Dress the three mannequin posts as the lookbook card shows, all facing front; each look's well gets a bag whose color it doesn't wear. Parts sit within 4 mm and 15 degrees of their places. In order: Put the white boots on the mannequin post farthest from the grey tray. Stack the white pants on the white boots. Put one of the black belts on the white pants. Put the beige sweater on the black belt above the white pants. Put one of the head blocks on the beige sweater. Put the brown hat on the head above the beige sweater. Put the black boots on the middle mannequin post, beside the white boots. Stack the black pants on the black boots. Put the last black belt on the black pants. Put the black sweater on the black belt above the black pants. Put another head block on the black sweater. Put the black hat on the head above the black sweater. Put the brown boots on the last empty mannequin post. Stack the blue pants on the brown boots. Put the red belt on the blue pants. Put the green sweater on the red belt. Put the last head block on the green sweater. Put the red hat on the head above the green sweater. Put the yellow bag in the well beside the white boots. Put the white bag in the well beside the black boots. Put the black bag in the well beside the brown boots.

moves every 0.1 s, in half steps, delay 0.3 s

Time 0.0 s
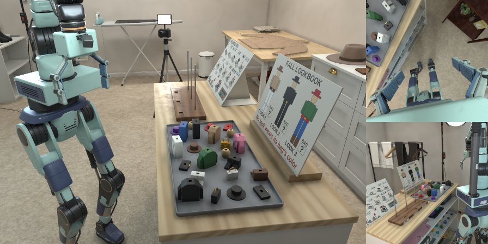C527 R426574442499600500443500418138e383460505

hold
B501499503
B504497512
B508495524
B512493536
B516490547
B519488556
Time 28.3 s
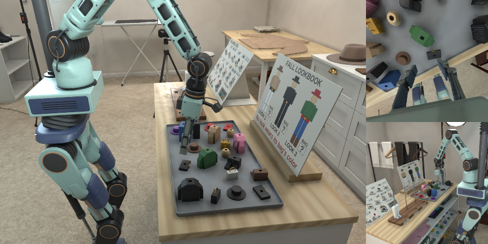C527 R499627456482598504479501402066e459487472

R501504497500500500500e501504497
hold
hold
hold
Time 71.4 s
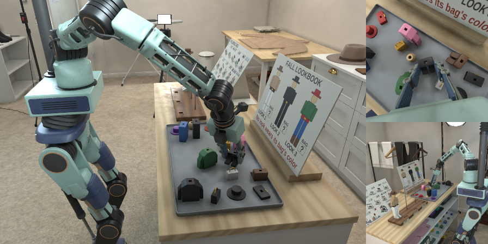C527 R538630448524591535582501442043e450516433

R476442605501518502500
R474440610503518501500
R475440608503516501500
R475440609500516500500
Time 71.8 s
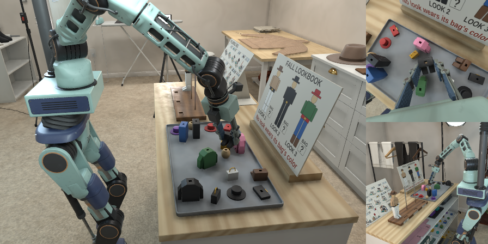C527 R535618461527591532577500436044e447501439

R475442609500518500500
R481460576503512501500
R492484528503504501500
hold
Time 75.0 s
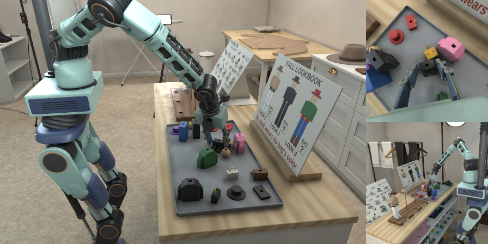C527 R529637479520590538588500452052e455511439

R500496500
R500484500
R501468502
R499450504
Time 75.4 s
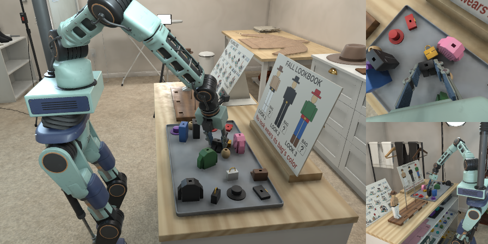C527 R529637479520590538588500452043e455511439

R497434511501502502500
R492432534501508502500
R488436559500514500500
R485434581500518500500
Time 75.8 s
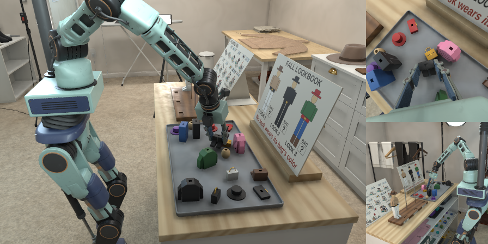C527 R529630479521590538588500452043e453506440

R482428592500522500500
R481426595500522500500
R481426595501522502500
R481426593501522502500
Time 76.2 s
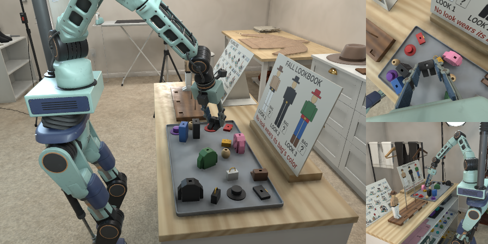C527 R526614493525590535581500442043e448487454

R481426595503522501500
R481426595502520499500
R481428593500520500500
R481428593501522502500
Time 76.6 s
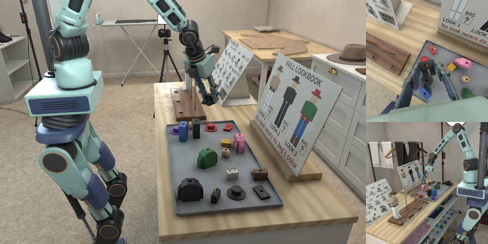C527 R523600511529591530571500430043e443474470

R481426595501522502500
R482426592500522500500
R482432590500522500500
R482450590502522499500
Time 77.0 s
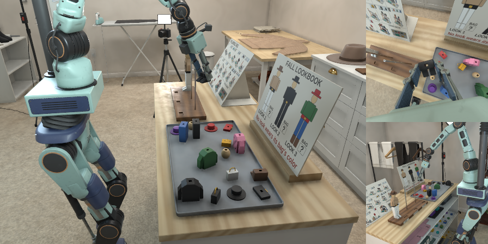C527 R519584531534591525559500419043e431464490

R482472590500522500500
R481488601500524500500
R477496615502528499500
R475500620502528499500
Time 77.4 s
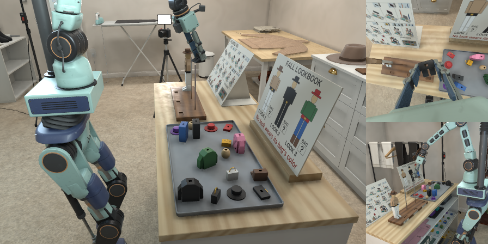C527 R515569551538591518545500411043e422460502

R475504616502528499500
R478514604503526501500
R482524586502520499500
R489528554502512499500
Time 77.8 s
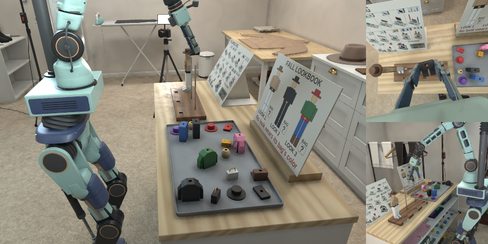C527 R509568578541591509524499403043e428464517

R493526530502508499500
R497516509
R499506503
hold
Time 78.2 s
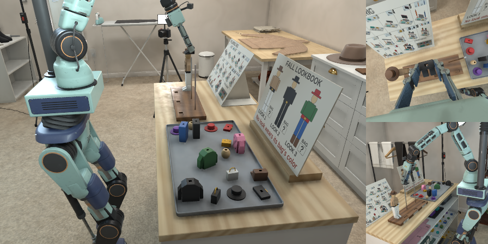C527 R506572593542591504511499401043e433468526

hold
R500504500499500498500
R500510500499500496500
R500514500499500496500
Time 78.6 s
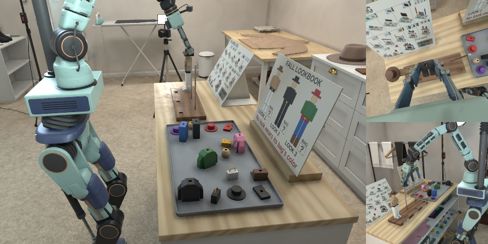C527 R506574594542591504510500400043e433469527

R499514498
R499520498
R500530500
R501548502
